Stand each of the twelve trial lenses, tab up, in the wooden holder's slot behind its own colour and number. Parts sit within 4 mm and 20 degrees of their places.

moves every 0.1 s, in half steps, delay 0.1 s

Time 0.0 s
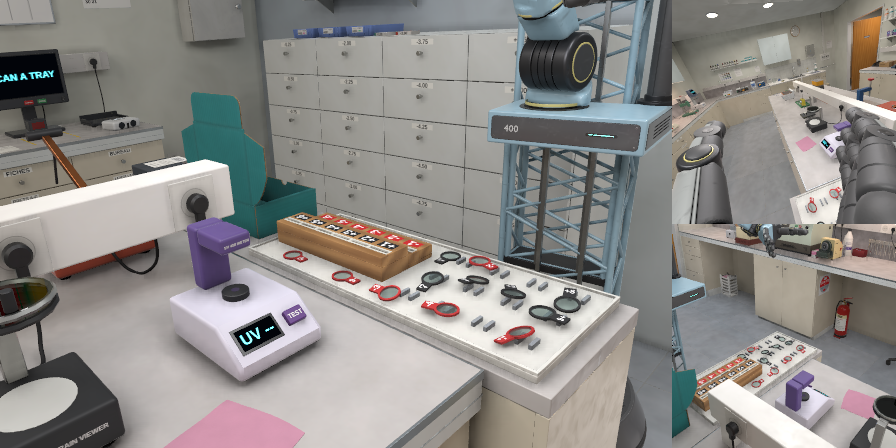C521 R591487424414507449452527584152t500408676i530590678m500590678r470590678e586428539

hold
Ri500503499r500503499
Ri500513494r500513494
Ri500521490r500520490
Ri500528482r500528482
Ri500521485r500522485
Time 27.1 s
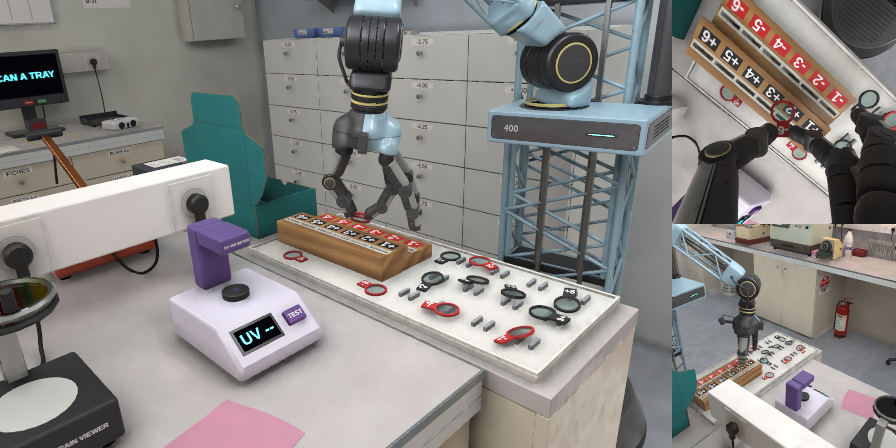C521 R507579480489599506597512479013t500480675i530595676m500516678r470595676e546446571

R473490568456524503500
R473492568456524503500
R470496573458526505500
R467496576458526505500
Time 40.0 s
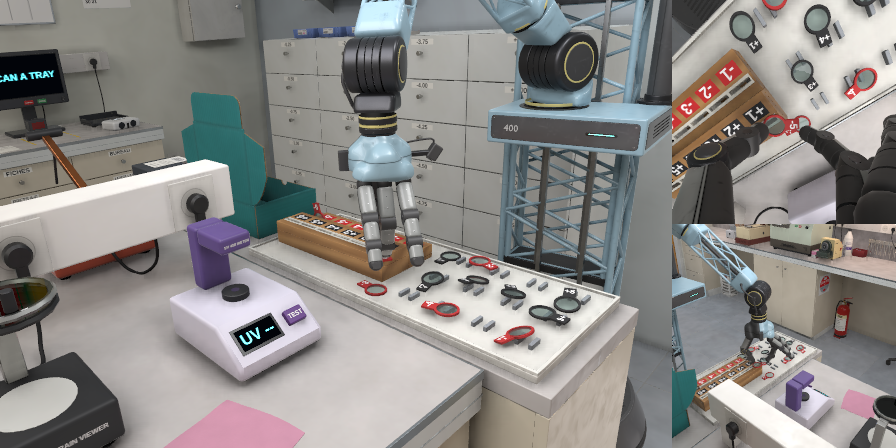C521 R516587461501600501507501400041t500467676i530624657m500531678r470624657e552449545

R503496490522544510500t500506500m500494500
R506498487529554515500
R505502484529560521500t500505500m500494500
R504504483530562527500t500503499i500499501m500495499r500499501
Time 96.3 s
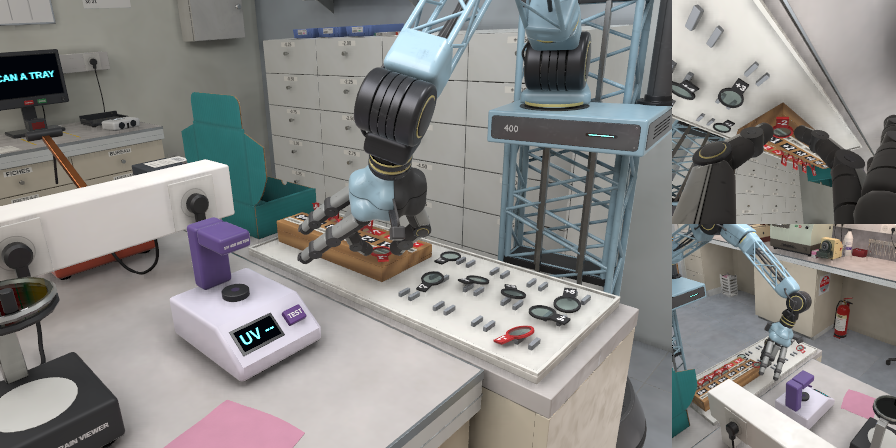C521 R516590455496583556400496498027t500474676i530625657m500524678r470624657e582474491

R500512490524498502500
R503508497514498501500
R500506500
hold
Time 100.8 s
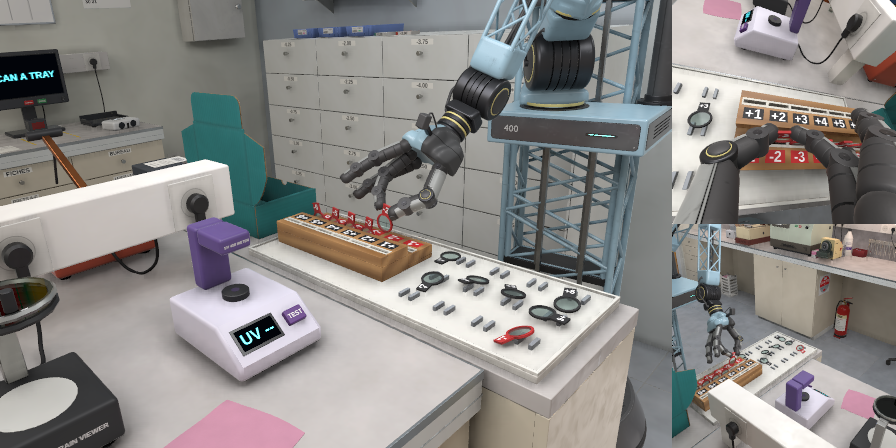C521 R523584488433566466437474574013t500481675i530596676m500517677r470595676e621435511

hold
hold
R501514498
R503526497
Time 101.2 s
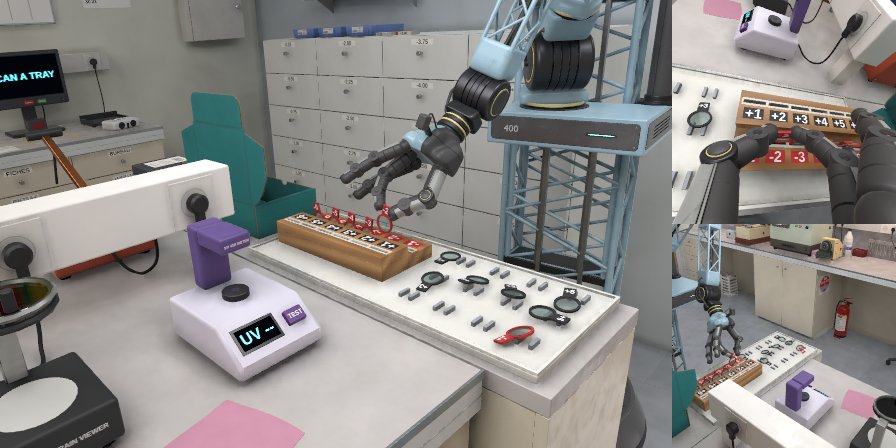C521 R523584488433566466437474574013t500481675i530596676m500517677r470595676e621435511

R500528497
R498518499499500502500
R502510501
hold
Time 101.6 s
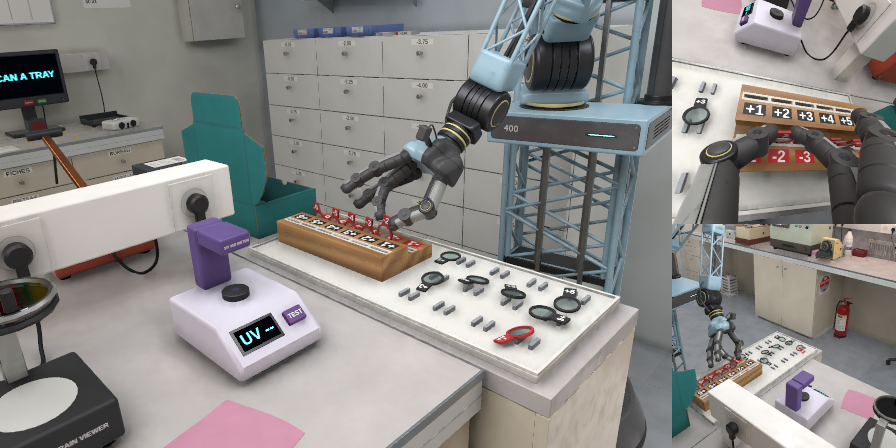C521 R523590488432565466438474574013t500481675i530596676m500517677r470595676e619439505

R500500500
hold
hold
hold
R500506500
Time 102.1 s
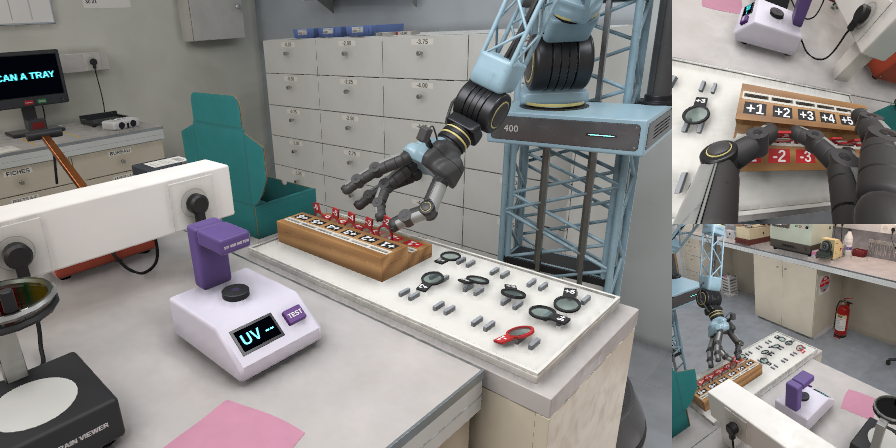C521 R523590488432565465438474574013t500481675i530596676m500517677r470595676e619440505

R500514500
R500516500
R499514502t500505498i500499500m500492497
Rt500502499m500497499
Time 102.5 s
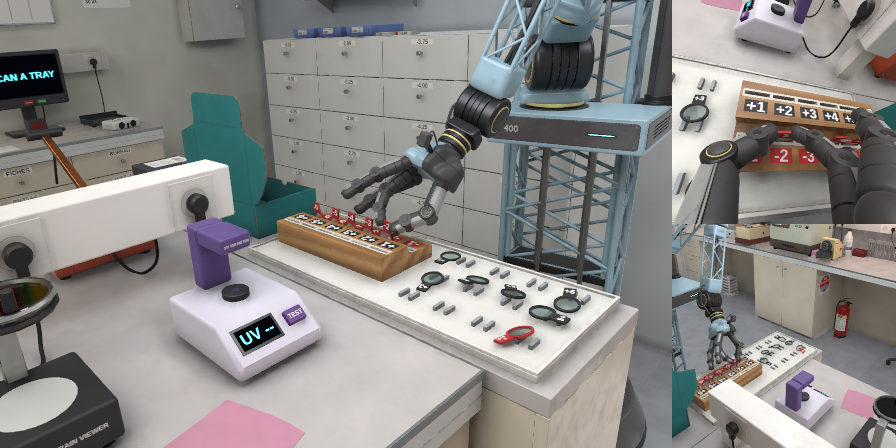C521 R523592487432565465438474574013t500481675i530596676m500517677r470595676e618441504

Rt500499500i500501500m500501500
Ri500501500
Rt500499500m500501500
R500500500t500499500m500501500
Rt500497500m500502500
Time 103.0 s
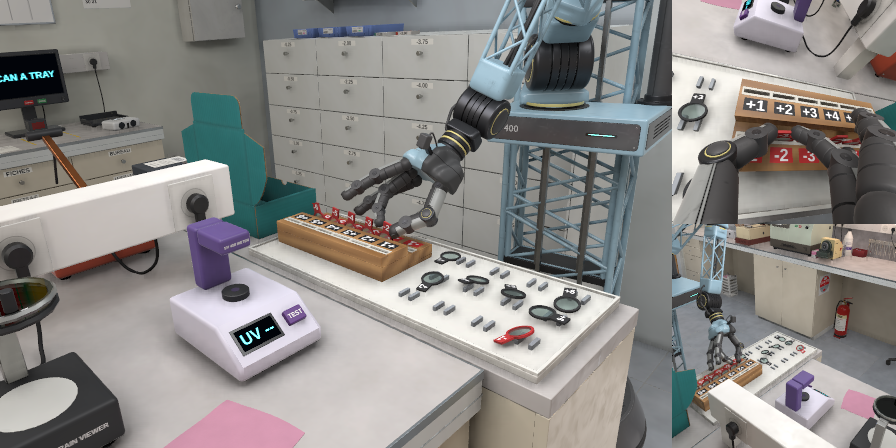C521 R523593488432565465438474574017t500479676i530596676m500519678r470595676e617442503

Rt500497500m500502500
Ri500503498r500504498
Rt500498500i500515491r500515492
R502498501i500521487m500501500r500520489
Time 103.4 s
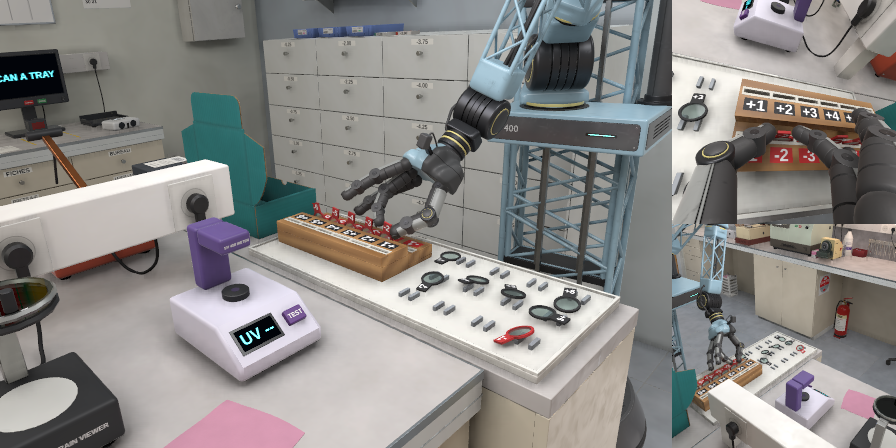C521 R523593488432565465438474574021t500477676i530597675m500521678r470596675e617442503

R507486501i500521486r500520488
R513474500501500498500i500515489m500501500r500516489
R524472486503500493500i500509493r500510492e533466532
R533480468507498485500t500498500i500505496m500502500r500506494
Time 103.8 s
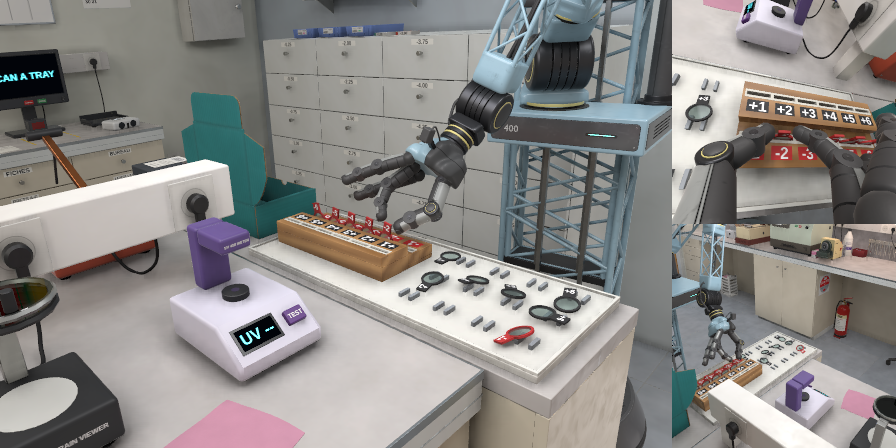C521 R525589488433566466437474574023t500476676i530620661m500522678r470620662e619439506

R548488444512496476500t500495500i500503498m500505500r500503497
R561494431516496467500r500503498
R568500421521494461500m500503500
R571504418523494459500i500501499
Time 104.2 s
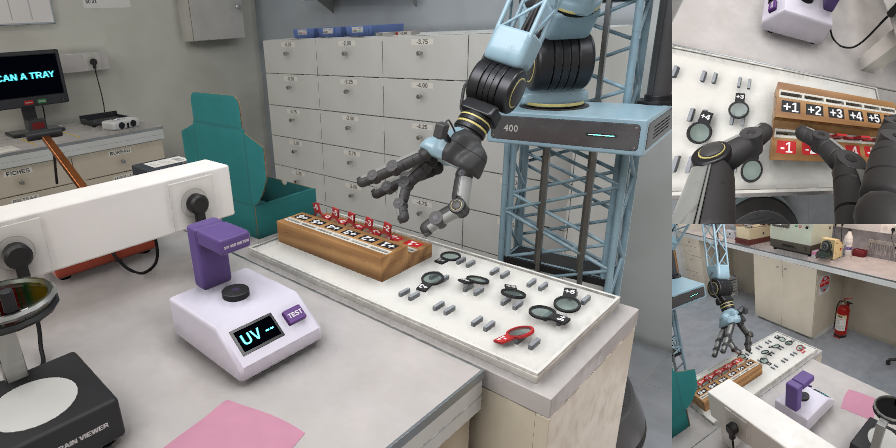C521 R538588474450582472430481569031t500472676i530623658m500526678r470625656e625430517

R572506417524494460500
R575506416524492460500
R576510415526494462500r500502498
R573514415526494464500e455530469
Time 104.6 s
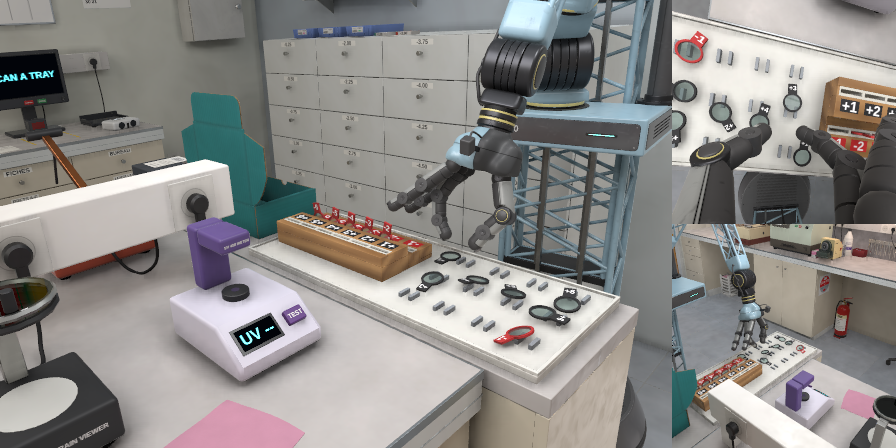C521 R554589457475596487424489564032t500471676i530623659m500527678r470623659e619430517

R575518414528494466500e461544453
R573520415528494466500e469556439
R571522418528494469500r500503497e478564428
R566524425527496473500e479570427
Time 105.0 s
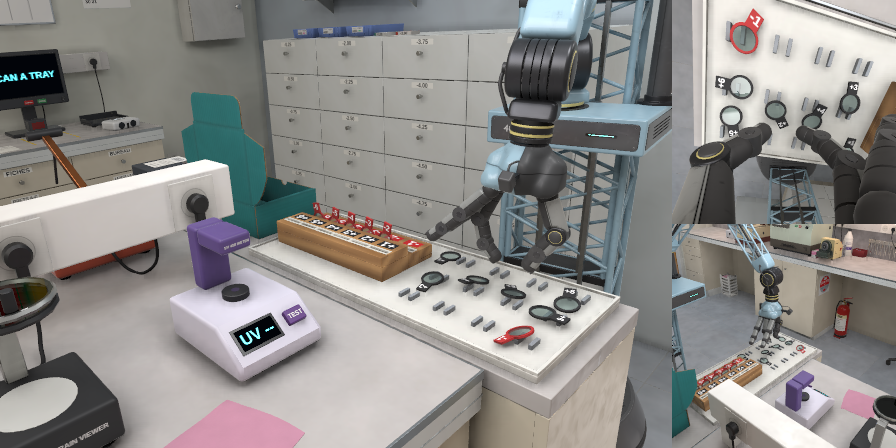C521 R568592442495600503420494560032t500471676i530623659m500527678r470623659e615437509

R557524438523496478500
R546524452521496481500
R531520468514498486500
R518518481508500491500
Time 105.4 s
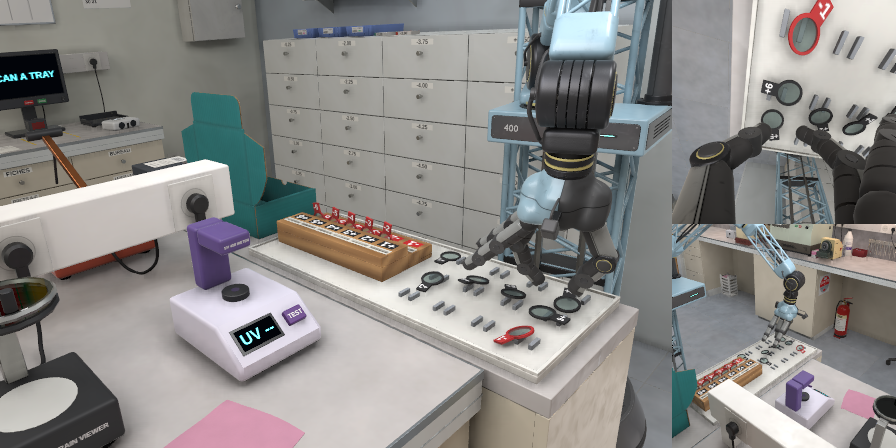C521 R579596430509597520418496557032t500471676i530623659m500527678r470622659e612451495

R508510493503500497500
hold
hold
hold
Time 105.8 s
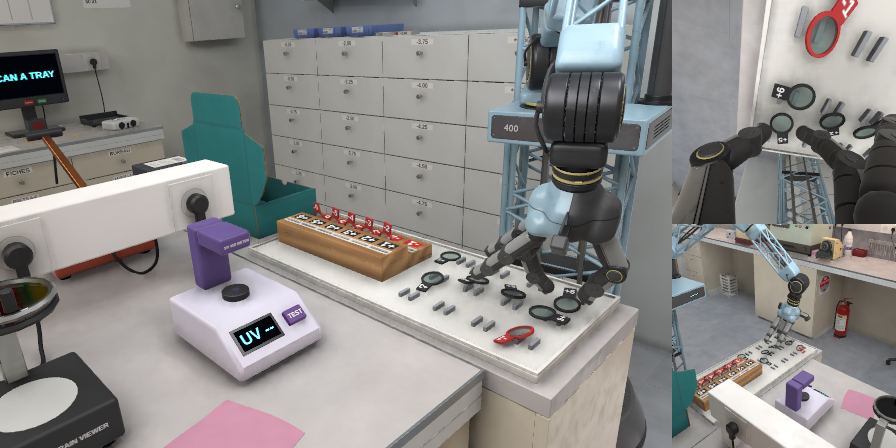C521 R581598429511597523418496557032t500471676i530623659m500527678r470622659e612455492

hold
R502504504488502498500
R503506505481502498500
R502506507486502499500
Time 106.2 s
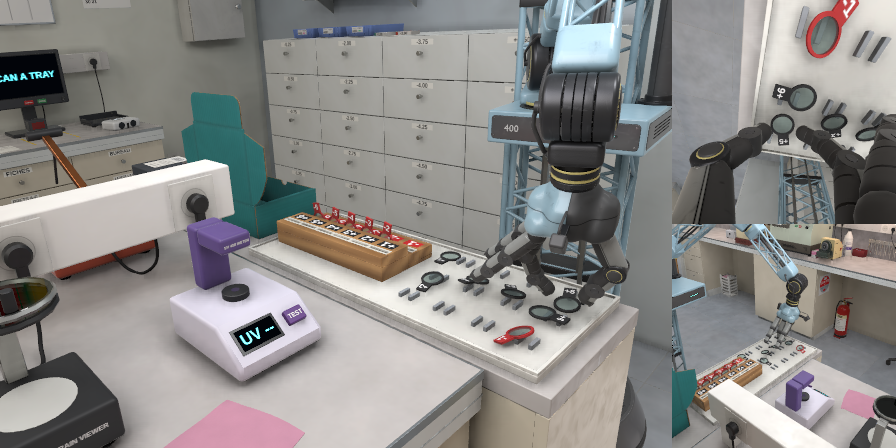C521 R581599429512598516418501558032t500471676i530623659m500527678r470622659e610452495

R503508503
R503512500498500499500
R502510501
R499506504
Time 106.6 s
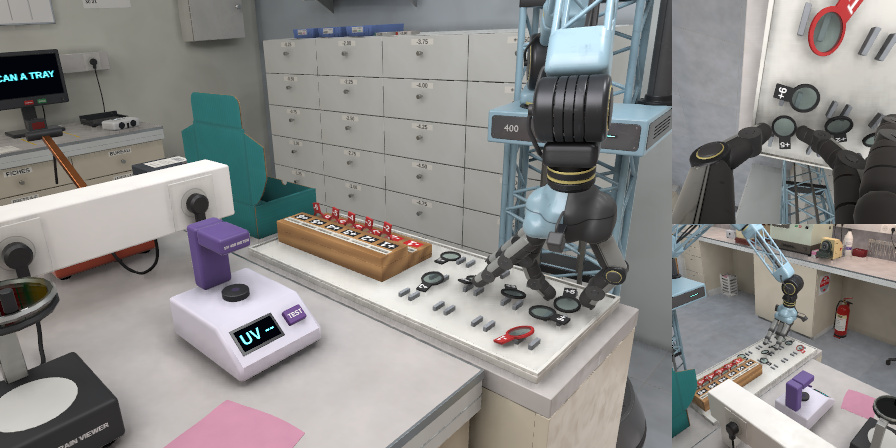C521 R582601429513598513418503558032t500471676i530623659m500527678r470622659e610452495

R500504500
R500502500
hold
Rt500501500m500499500r500502498
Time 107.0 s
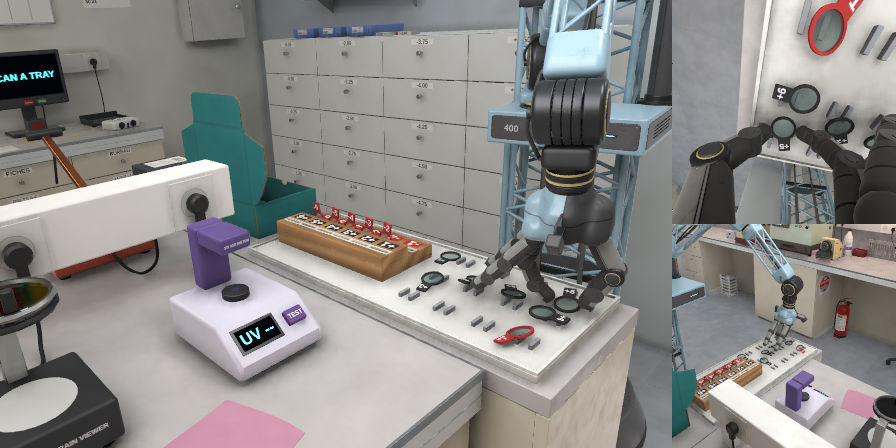C521 R582601430513598513418503558032t500471676i530623659m500527678r470622659e609452495

Rt500504500m500495500
hold
Rt500504500m500495500r500503497
Rt500504500m500495500
Rt500504500m500495500
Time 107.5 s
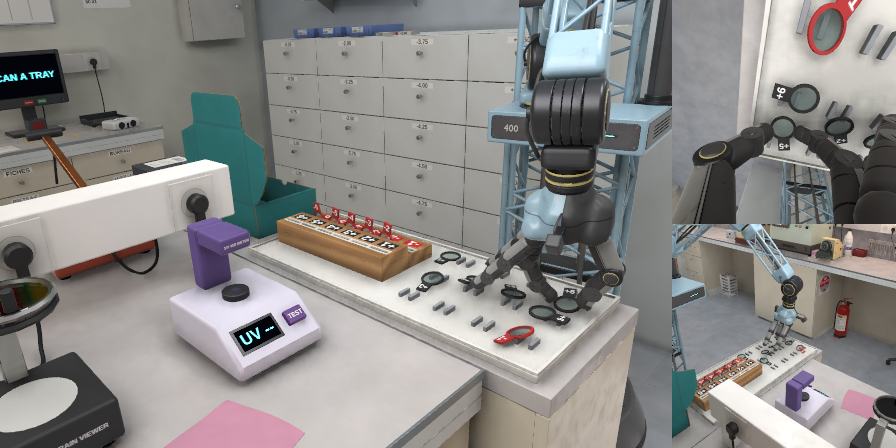C521 R582601430513598513418503558023t500475676i530623659m500522678r470621660e609452495

Rt500504500m500495500
Rt500504500m500495500
Rt500505500m500499500
hold
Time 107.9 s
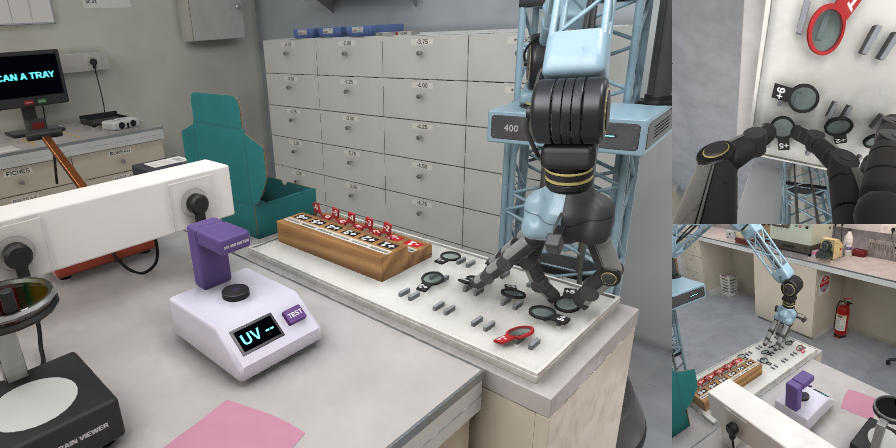C521 R582601430513598513418503558017t500478676i530623659m500519679r470621660e609452495

Rt500505500
Rt500504500
Rt500499500m500498499
Rt500503498i500500499m500492497r500503498
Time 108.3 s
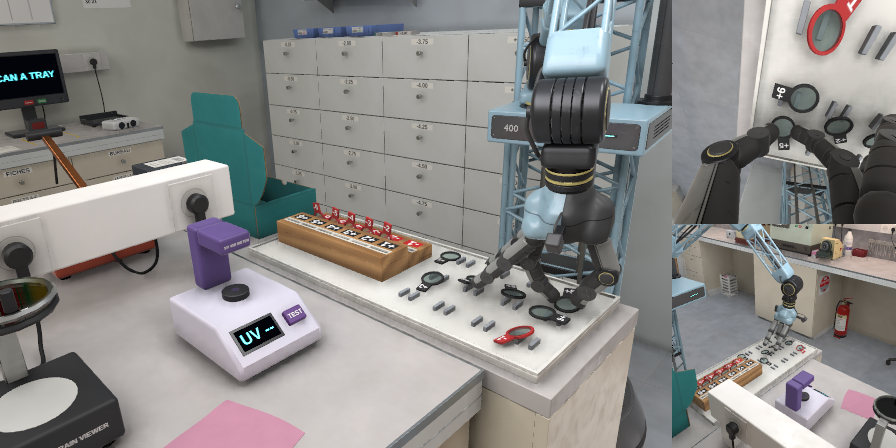C521 R582601430513598513418503558014t500482676i530623659m500519678r470621660e609452495

Rt500506497i500497503m500487495r500499501
Rt500509496i500493506m500484494r500494505
Ri500492506r500492506
Ri500491507r500491507
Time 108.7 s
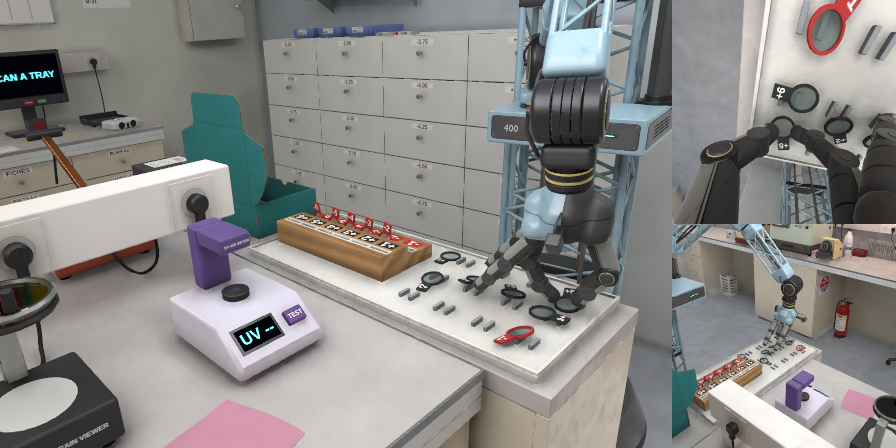C521 R582601430513598513418503558014t500481676i530619662m500519678r470621661e609452495

Ri500493505r500492506
Ri500493505r500492505
Ri500496503r500494504
hold
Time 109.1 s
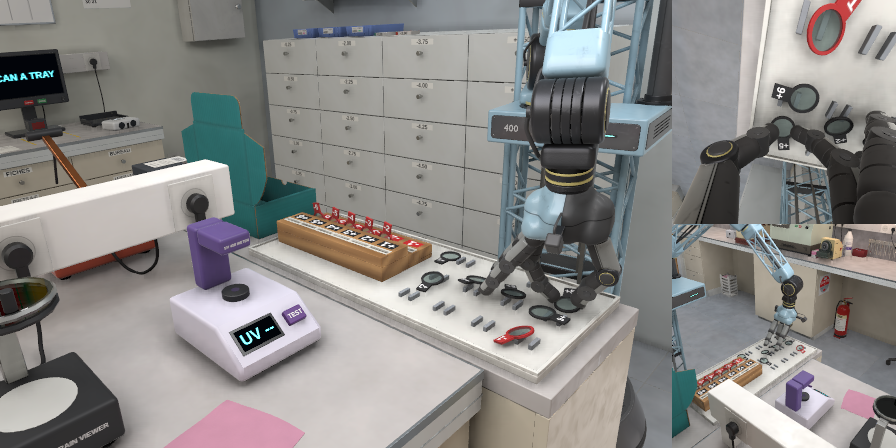C521 R582601430513598513418503558014t500481676i530610669m500519678r470610669e609452495

Rr500495503
hold
hold
R500494500t500508497m500486495
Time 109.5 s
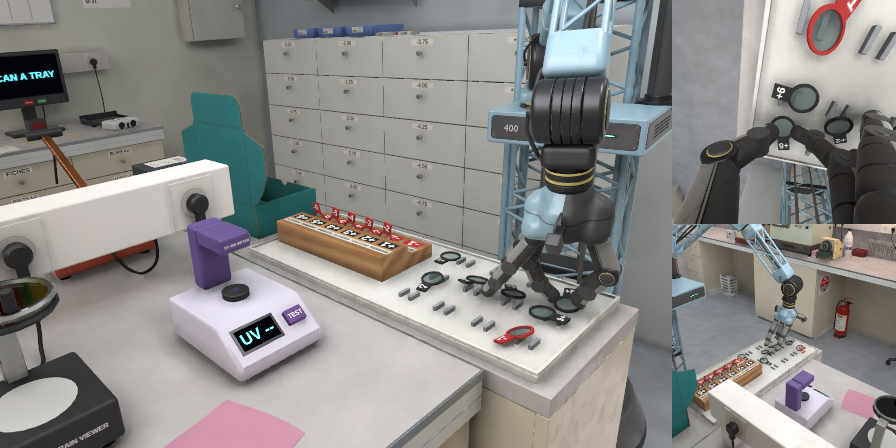C521 R582601430513598513418503558014t500481676i530608670m500519678r470604672e609452495

R496484499500498500500t500507498m500487496r500498501
R486478504497488500500t500506498m500489496
R474478513496474499500
R462480521493452497500t500506498m500490497r500499500
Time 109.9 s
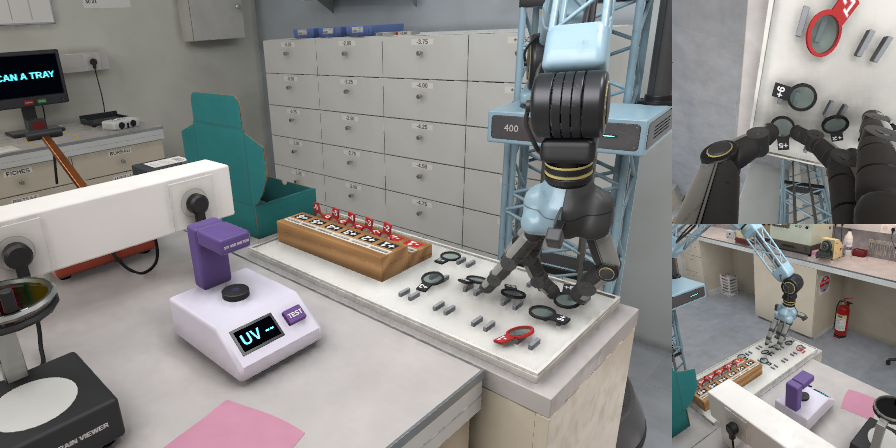C521 R581599430513598513417503555014t500481676i530608671m500518678r470602674e609451496

R456484523491436492500m500491497
R450486527489428494500t500505498i500501499r500499500
R450486527489426494500r500498501
R453488526489424494500i500502499
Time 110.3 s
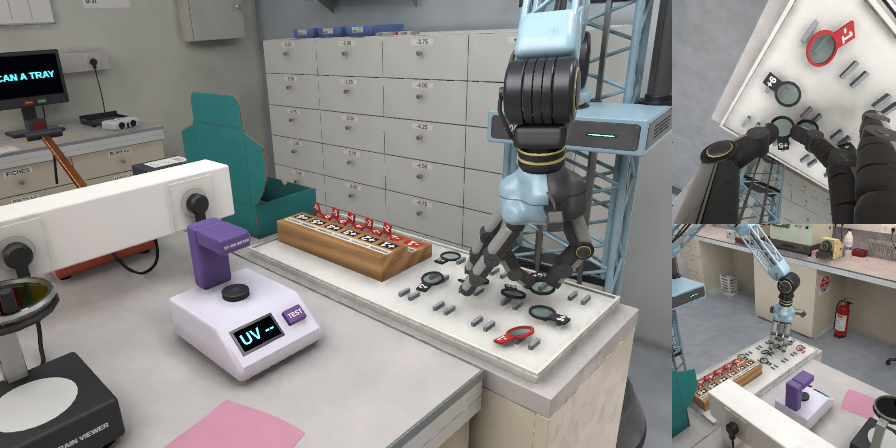C521 R572595434511599512402509516014t500481676i530607671m500518678r470600674e601447503

R452490525489424494500m500492497
R450490527491426495500i500505497r500499500
R450488527491426495500
R452490525490424497500r500501499
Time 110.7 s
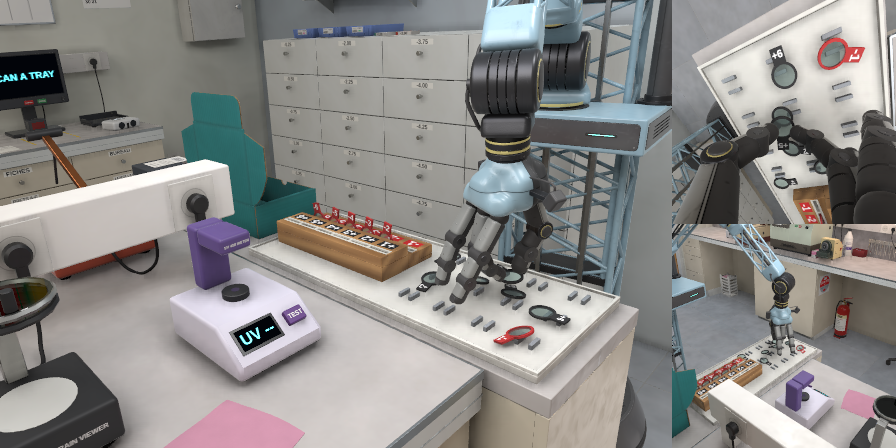C521 R560592441509599509411513455014t500481676i530610669m500518678r470598675e588445512

R452492525491424498500
R452492525491426498500
R452492525493426497500
R450492527493424497500
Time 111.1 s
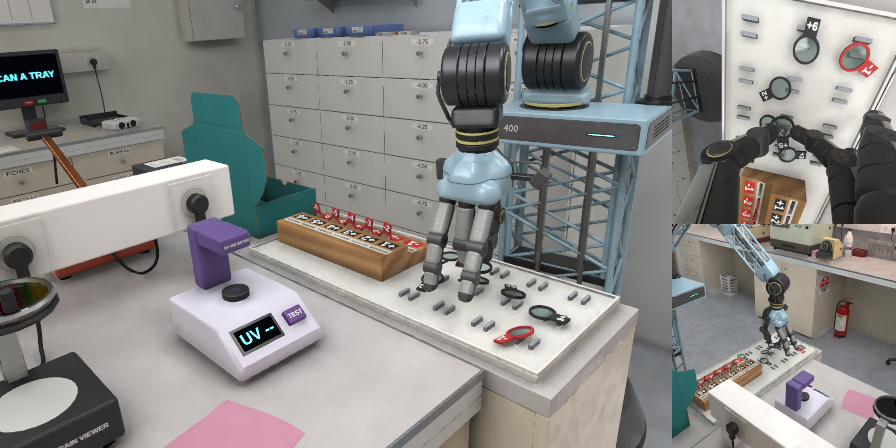C521 R550591446507600507448510415014t500481676i530609670m500518678r470599674e578444520

R452492528493424499500
R453494526493424499500
R454494525493424499500
R452494525493424499500
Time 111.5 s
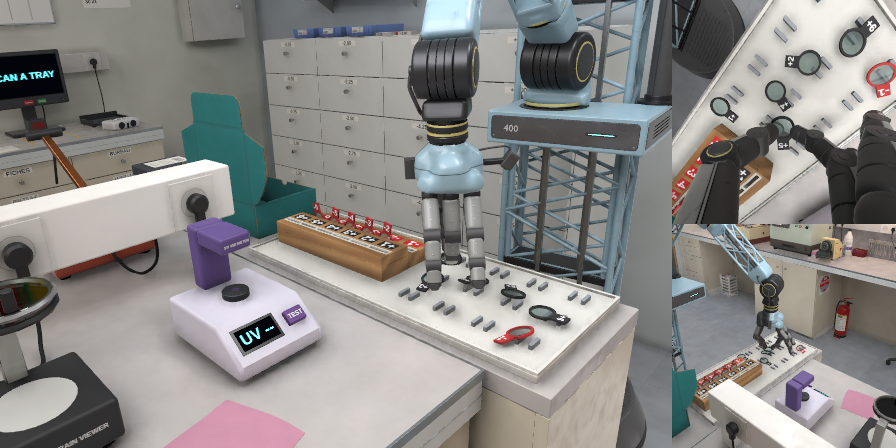C521 R540589451505600505501505400014t500481676i530609670m500518678r470599674e569444529

R452494525494424501500
R454494525494424501500
R453496524494424501500e452512546
R453496524496424502500e454514548
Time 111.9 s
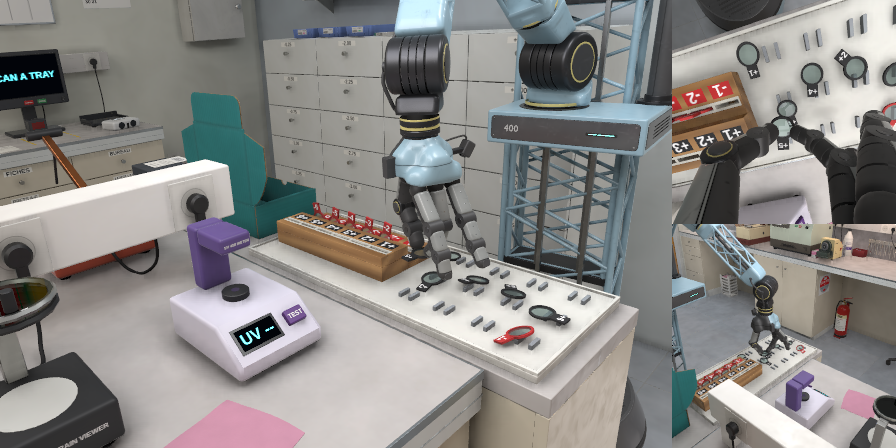C521 R530588457503600503554501416014t500481676i530609670m500518678r470599674e560446538

R454496525496426502500e458514546
R460498521496428502500
R464500520496432502500
R469500516496442502500
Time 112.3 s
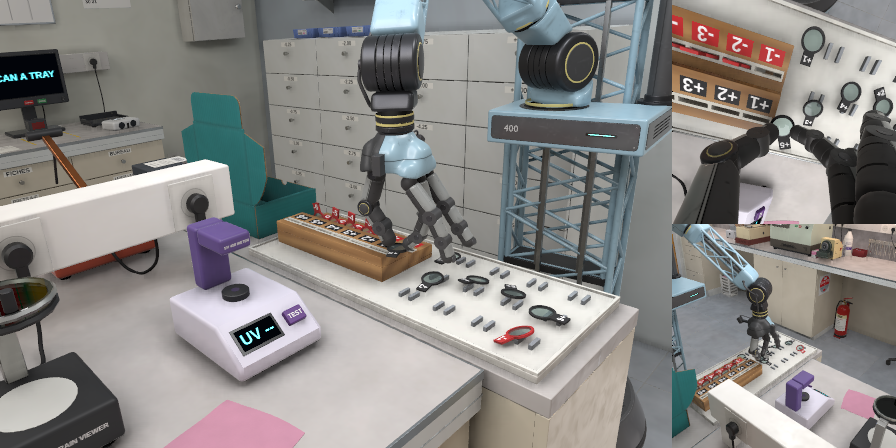C521 R521587461501600501589499455013t500481676i530609670m500518678r470599674e552449547

R476502514497454503500
R482502509499468502500
R491504505500480500500
R495504503500492500500
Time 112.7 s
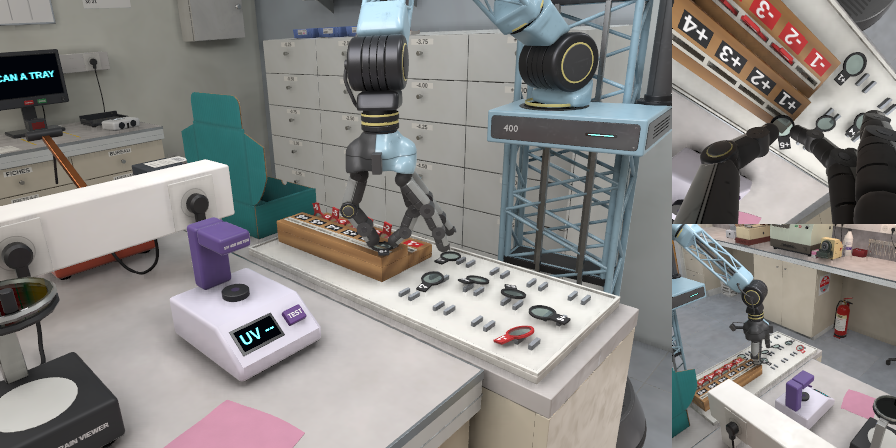C521 R516588464500600500599500483013t500481676i530609670m500518678r470599674e549450551

hold
R500500500
hold
hold
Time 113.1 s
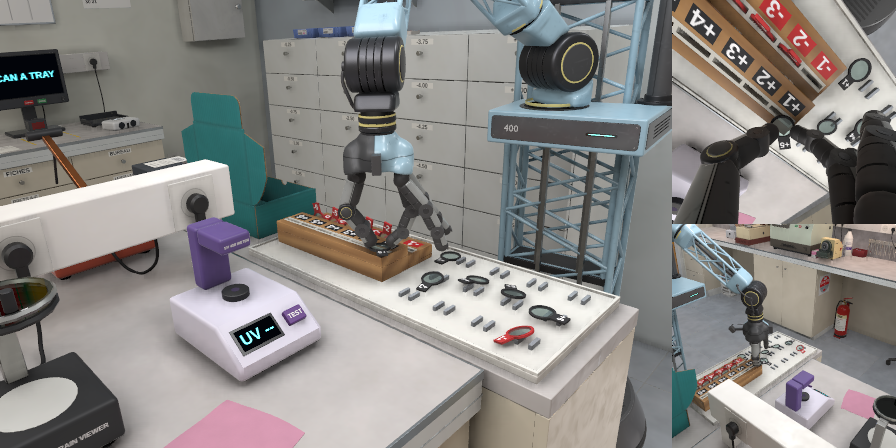C521 R516588464500600500599500486013t500481676i530609670m500518678r470599674e548451552

hold
R501504498
R503508497
R503510497
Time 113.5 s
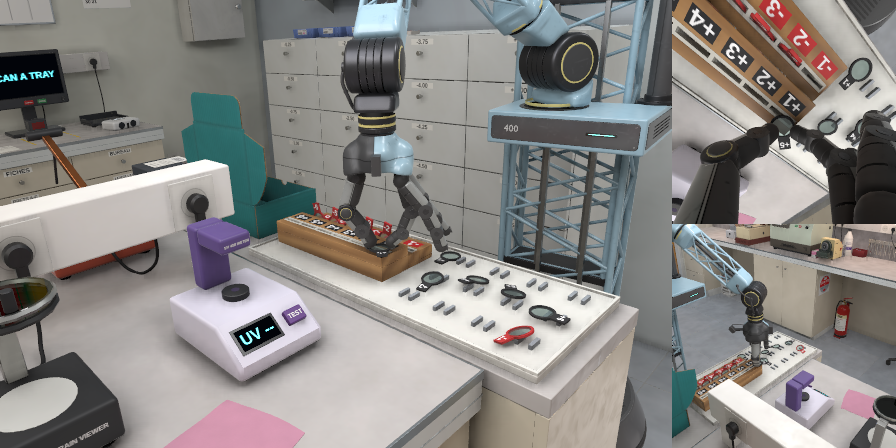C521 R516589464500600500599500486013t500481676i530609670m500518678r470599674e548451551

R503508500i500503498r500501499
Rt500502499i500505496m500496498r500507496
R499502502t500497500i500509493m500502499r500516491
Rt500493500m500506500r500522486
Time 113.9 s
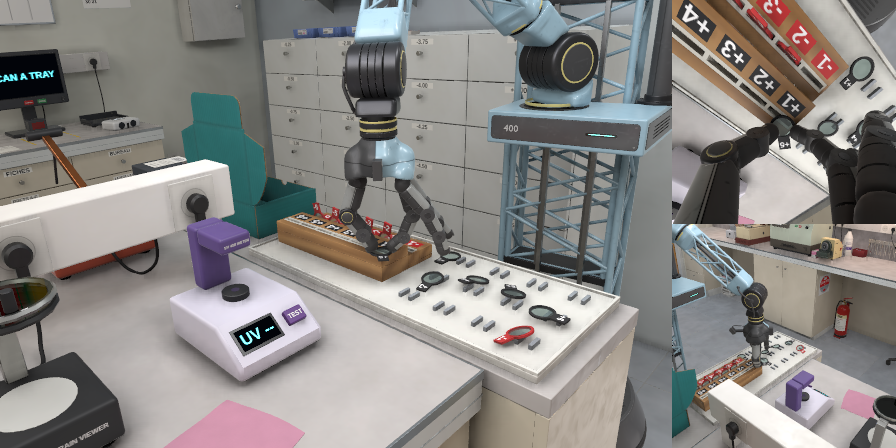C521 R516590464500600500599500486014t500481676i530610669m500518678r470602672e547452551

R500500500t500493500i500509493m500507500r500518487
Rr500511491
Rm500502500
Ri500505496r500505496
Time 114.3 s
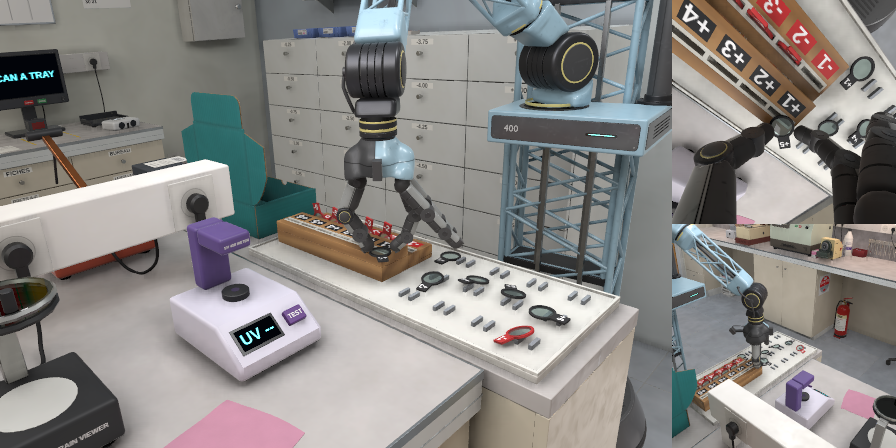C521 R516590464500600500599500486027t500474676i530616664m500524678r470621660e547452551

Ri500505496
R500492500i500505496r500503497
R500486500503500500500i500505496r500501499
R499486494516498500500i500505496
